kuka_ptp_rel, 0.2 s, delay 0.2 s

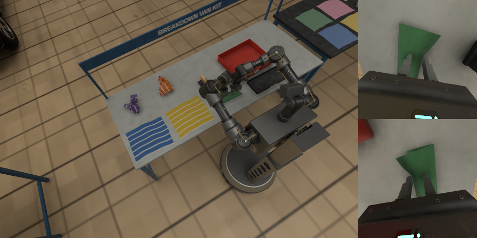R joints 110 5 -118 96 -63 18 92, 517 -61 33, 0 0 -100, -100 4 0, 28. L joints 110 5 -118 94 -62 19 87, 524 64 35, 0 0 -100, 100 -4 0, 28. Torso joints 605. Base. Camera -134 696 1407, 43 -15 -89, -48 -87 -9

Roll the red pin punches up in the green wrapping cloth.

R: PTP_REL {A1 1.41, A2 -0.08, A3 -0.33, A4 -0.07, A5 0.34, A6 1.42, A7 0.01}
L: PTP_REL {A1 0.76, A2 0.06, A3 0.28, A4 -0.41, A5 -0.47, A6 0.98, A7 -0.46}
